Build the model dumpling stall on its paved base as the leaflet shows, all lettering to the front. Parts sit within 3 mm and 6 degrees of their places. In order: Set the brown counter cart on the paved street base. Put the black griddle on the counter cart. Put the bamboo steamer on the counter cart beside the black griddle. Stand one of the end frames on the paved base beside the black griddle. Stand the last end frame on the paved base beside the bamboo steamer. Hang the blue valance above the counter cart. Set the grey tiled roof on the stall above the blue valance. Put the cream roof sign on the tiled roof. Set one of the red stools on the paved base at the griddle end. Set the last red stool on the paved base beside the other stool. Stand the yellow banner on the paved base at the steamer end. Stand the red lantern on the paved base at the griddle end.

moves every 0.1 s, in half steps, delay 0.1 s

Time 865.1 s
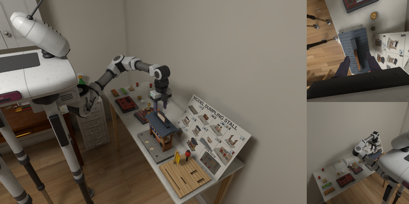C534 R510652460499600503587499549050e448609520

R473494614510500506500
R476496616510500506500
R476498616510500506500
R474504616510500506500
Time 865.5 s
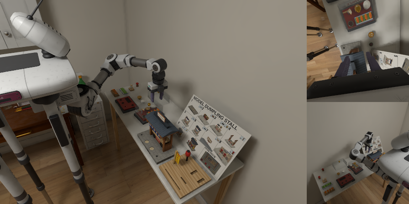C534 R505651483496600509587499549050e435609528

R473508614510500506500
R475512614510500506500
R475512614510500506500
R475514614510498506500
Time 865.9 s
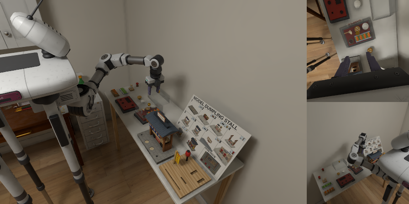C534 R500653506492599515587500549050e424611533

R475516614510498506500
R475518614509500504500
R475518614511500503500
R475518614512500505500
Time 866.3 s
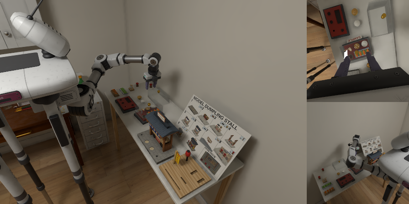C534 R495656529489597521587500549050e415613536

R475518614510500506500
R475520614510500506500
R475520614509500504500
R477522611509500504500
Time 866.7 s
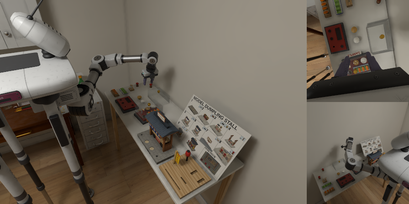C534 R490660551485595527587500549050e409615538

R477526611510500506500
R477530611510500506500
R476532609510500506500
R476534609511500503500
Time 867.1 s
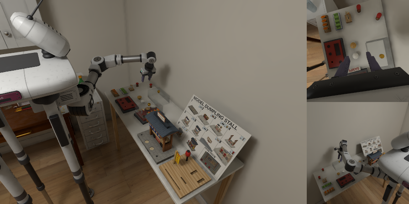C534 R485665574481593532587500549050e407618539

R478536607511500503500
R479538604509502504500
R481540598507502504500e516534506
R484536583507500504500
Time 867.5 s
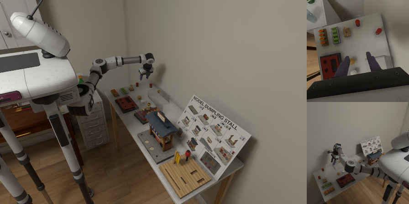C534 R481673595479590538587500549050e408622540

R488534565507500502500
R496528540506500500500
R499526519
R501516506
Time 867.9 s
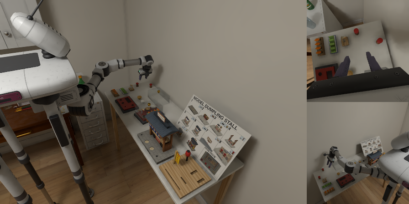C534 R478679607477588541587500549050e411628541

R500506502
hold
hold
B500502500
B500508500
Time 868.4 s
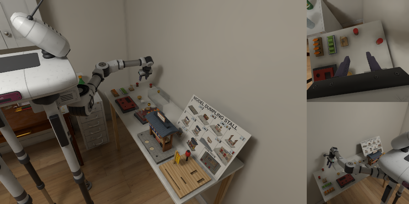C534 R478681608477588541587499549050e411629541

B501517500
B502526500
B502533500
B502538500
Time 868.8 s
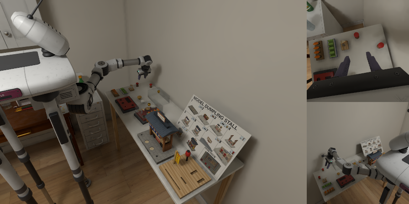C534 R475680614477588541587499549050e409629546

B502540499
B503539499
B502535500
B502529500
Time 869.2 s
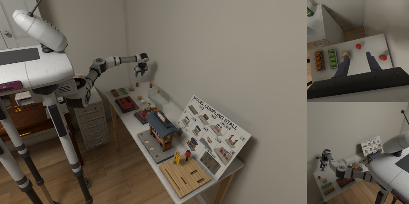C534 R468681628477588541587499549050e402629560

B501521500
B501513500
hold
hold
